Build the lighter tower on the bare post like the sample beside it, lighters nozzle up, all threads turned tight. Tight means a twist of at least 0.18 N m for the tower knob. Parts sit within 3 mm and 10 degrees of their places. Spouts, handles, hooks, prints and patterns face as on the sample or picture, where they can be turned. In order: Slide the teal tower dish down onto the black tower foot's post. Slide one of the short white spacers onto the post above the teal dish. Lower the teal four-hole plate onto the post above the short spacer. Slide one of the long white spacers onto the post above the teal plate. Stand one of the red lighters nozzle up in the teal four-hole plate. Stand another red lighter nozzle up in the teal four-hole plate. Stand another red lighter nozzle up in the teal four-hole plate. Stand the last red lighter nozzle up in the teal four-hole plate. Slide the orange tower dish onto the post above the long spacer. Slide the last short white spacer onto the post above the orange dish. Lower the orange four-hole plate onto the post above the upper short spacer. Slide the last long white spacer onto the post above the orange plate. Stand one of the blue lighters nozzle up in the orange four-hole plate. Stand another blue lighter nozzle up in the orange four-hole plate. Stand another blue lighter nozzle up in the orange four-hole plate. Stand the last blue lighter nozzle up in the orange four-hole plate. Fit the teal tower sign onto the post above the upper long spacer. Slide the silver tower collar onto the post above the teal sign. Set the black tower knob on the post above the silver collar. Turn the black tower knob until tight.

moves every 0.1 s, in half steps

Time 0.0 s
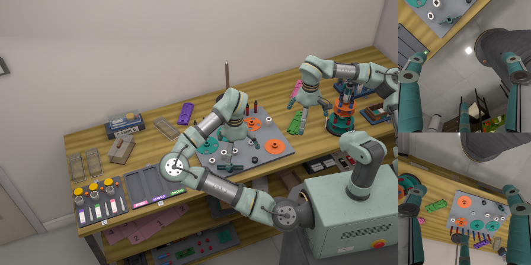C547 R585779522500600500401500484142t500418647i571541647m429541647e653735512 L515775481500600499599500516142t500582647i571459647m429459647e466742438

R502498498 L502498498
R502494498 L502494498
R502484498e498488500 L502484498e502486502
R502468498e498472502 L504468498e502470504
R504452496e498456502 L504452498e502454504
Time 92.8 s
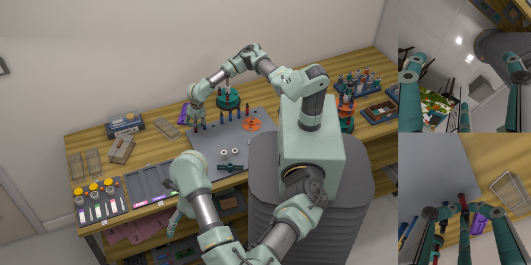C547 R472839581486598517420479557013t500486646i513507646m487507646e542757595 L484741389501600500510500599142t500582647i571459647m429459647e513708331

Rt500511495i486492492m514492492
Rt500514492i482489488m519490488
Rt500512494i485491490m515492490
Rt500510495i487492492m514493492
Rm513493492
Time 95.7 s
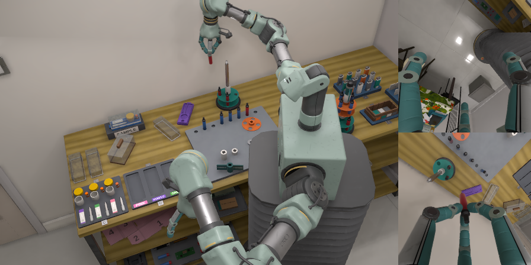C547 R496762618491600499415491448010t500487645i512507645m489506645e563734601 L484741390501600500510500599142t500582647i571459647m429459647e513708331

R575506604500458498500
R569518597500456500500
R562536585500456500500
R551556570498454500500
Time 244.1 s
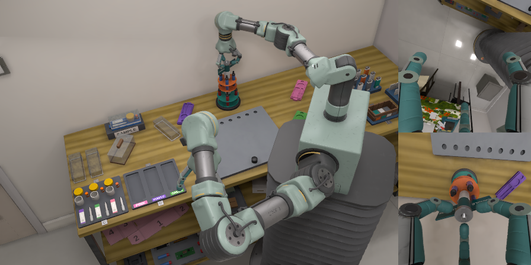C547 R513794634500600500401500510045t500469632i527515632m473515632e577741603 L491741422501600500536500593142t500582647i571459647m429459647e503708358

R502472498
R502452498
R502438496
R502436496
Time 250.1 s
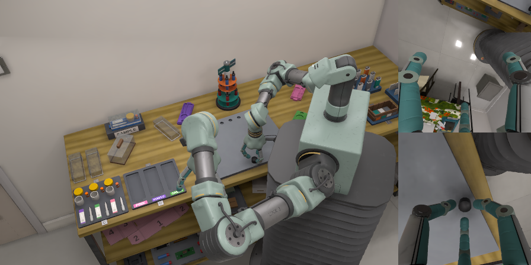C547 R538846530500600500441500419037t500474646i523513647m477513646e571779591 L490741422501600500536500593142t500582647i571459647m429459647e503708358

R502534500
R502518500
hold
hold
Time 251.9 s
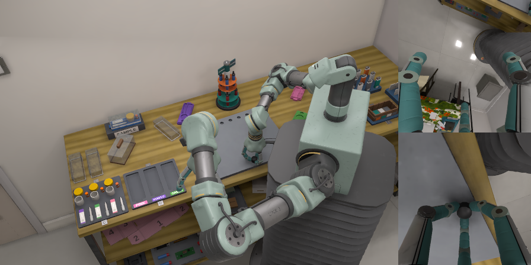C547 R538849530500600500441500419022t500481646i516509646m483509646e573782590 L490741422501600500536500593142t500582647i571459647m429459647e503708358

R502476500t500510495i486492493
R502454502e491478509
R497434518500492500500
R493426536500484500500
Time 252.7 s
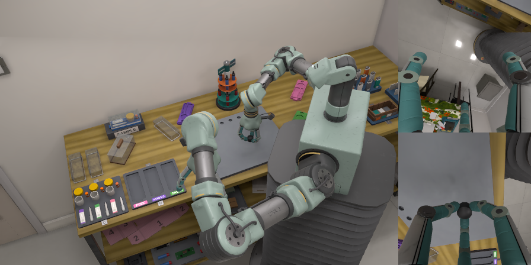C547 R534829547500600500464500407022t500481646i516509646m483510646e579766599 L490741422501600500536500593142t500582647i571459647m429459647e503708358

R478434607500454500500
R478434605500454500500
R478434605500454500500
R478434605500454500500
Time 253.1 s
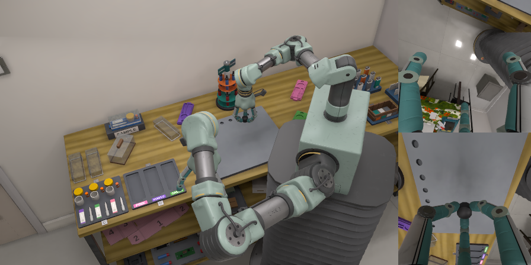C547 R530817567500600499492499400022t500481646i516509646m483510646e588757604 L490741422501600500536500593142t500582647i571459647m429459647e503708358

R478434605500454500500
R478434605502454500500t500511495i486492492m515491492
R478434605502454500500
R479434603502454500500
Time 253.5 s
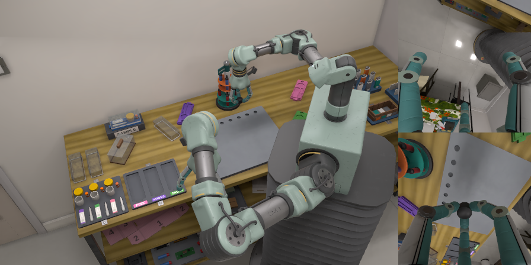C547 R525805586500600500521500402022t500481646i516509646m483509646e593751606 L490741422501600500536500593142t500582647i571459647m429459647e503708358

R479434603500454500500
R479434603500454500500
R479434603502454500500
R479434603502454502500
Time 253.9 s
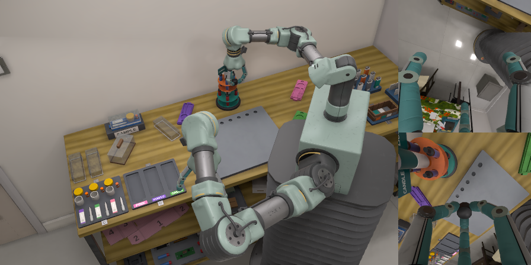C547 R521794605500600499548499412022t500481646i516509646m483509646e591747606 L490741422501600500536500593142t500582647i571459647m429459647e503708358

R479434603502454502500
R479434603502454500500
R477434603502454500500
R479438599502456500500
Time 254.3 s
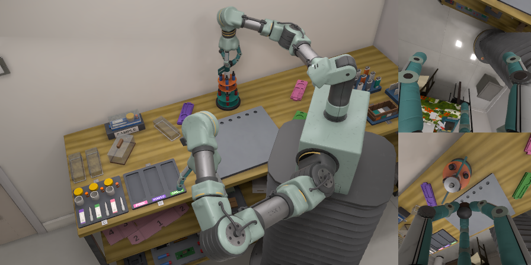C547 R516782625500600499571499429022t500481646i516509646m483509646e582743605 L491741422501600500536500593142t500582647i571459647m429459647e503708358

R484452579502464500500
R490470555502474500500
R496486530502486500500
hold
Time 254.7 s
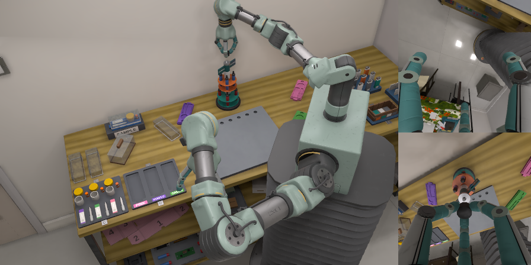C547 R514777635500600499581499441022t500481646i516509646m483509646e573739601 L490741422501600500536500593142t500582647i571459647m429459647e503708358

R502496500
hold
R502498496502500500500
hold
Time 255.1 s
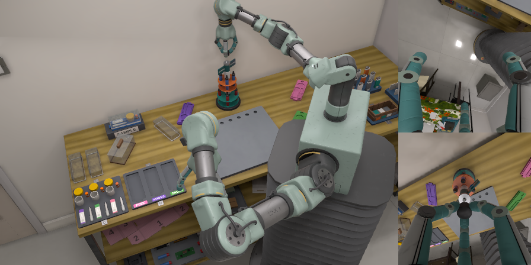C547 R514777635500600500581500441022t500481646i516509646m483509646e572739601 L491741422501600500536500593142t500582647i571459647m429459647e503708358

hold
R502512496
R500528496
R500534496
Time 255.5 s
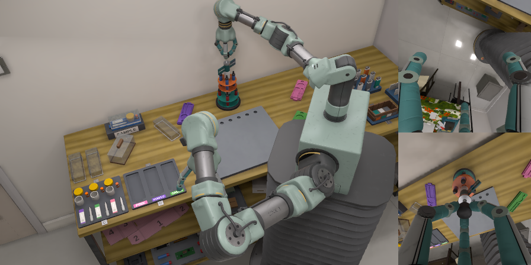C547 R513781634500600500581500441022t500481646i516509646m483509646e573741601 L490741422501600500536500593142t500582647i571459647m429459647e503708358

R502528496
R502520496
R502514498
R502510498
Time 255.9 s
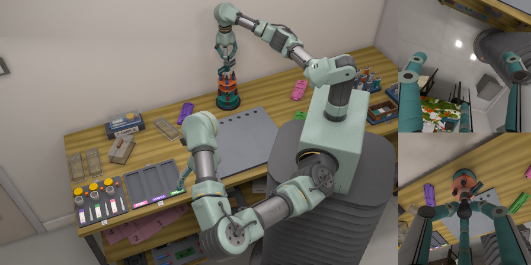C547 R513785634500600500581500441022t500481646i516509646m483509646e573744601 L491741422501600500536500593142t500582647i571459647m429459647e503708358

R502508496
hold
hold
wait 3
R504496496
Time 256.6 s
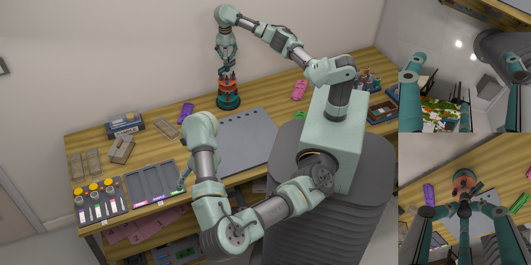C547 R513786634500600500581500441022t500481646i516509646m483509646e574745602 L490741422501600500536500593142t500582647i571459647m429459647e503708358

hold
hold
R502496496
Rt500512494
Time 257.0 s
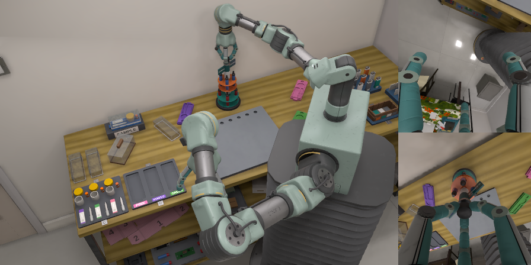C547 R514786634500600500581500441022t500481646i516509646m483509646e574745602 L490741422501600500536500593142t500582647i571459647m429459647e503708358

hold
hold
R502500496500510500500t500516492i481489489m521489488
R502502496500526500500t500518491i479488487m522488486
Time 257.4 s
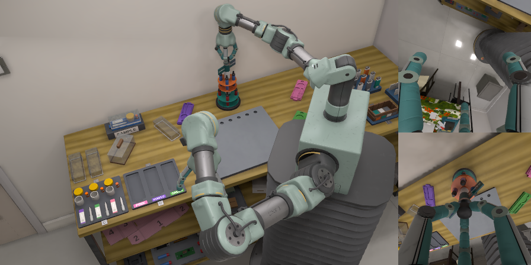C547 R513786634500600500579500438021t500481645i516509646m484509645e574745602 L490741422501600500536500593142t500582647i571459647m429459647e503708358

R502502496500562500500i478487487m523487486
R502500496500596500500i478488487m522487487
R504498496500620500500
R504498496500628500500m521487487
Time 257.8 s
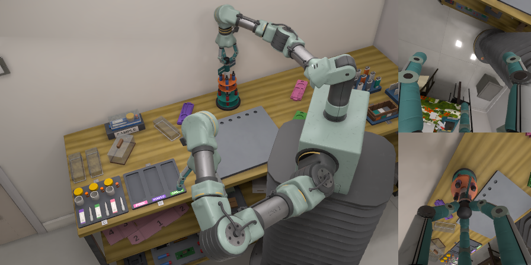C547 R513787634500600500531500405021t500481645i516508646m484509645e575743602 L490741422501600500536500593142t500582647i571459647m429459647e503708358

R504498496500630500500
R502498496500630500500
R502498496500630500500i479490488m521488488
R504498496500630500500
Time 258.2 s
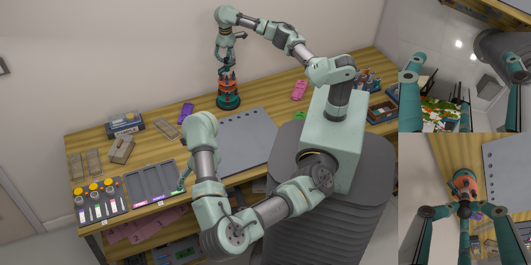C547 R513787634500600500452500412021t500481645i516509646m484509645e576741603 L491741422501600500536500593142t500582647i571459647m429459647e503708358

R504498496500630500500
R502498496500628500500
R502498496500628500500t500516491i480489488m521488487
R502498496500630500500
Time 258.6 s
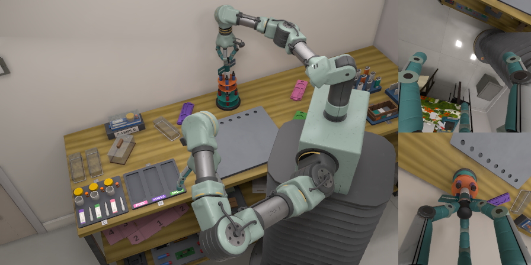C547 R513787634500600500403500475021t500482645i516509646m483509646e577738603 L491741422501600500536500593142t500582647i571459647m429459647e503708358

R502498496500630500500
R502496496500630500500
R504496496500630500500t499517492i478488487m522486486
R504496496500630500500
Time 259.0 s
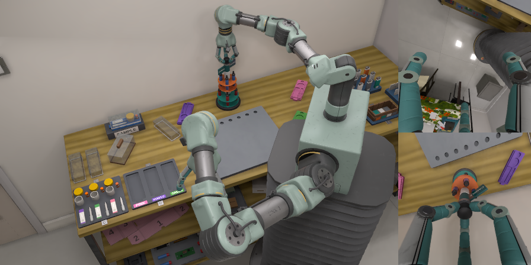C547 R513787634500600500415500553021t500482645i516509646m484510646e577735603 L490741422501600500536500593142t500582647i571459647m429459647e503708358

R504496496500630500500
R504496498500628500500
R504496496500628502500
R504496496500630502500t499516492i479488488m521487487
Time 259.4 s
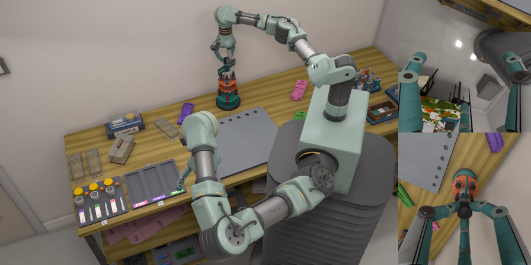C547 R513787634500600500480500598021t500482645i516509646m484510646e577733603 L490741422501600500536500593142t500582647i571459647m429459647e503708358

R504496496500630500500
R504496498500630500500t499515492i480489488m519487488
R502496496500630500500t499514493
R504496496500622500500i480490489m518487489
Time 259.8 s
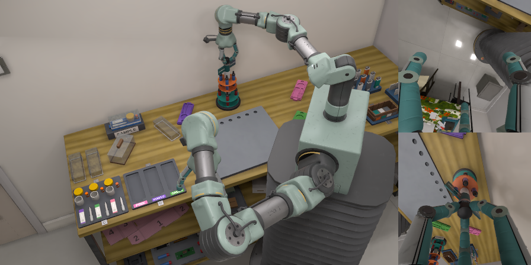C547 R513787634500600500558500581021t500482645i517509646m484510645e578730603 L490741422501600500536500593142t500582647i571459647m429459647e503708358

R502496496500584500500
R504496496500540500500
hold
hold
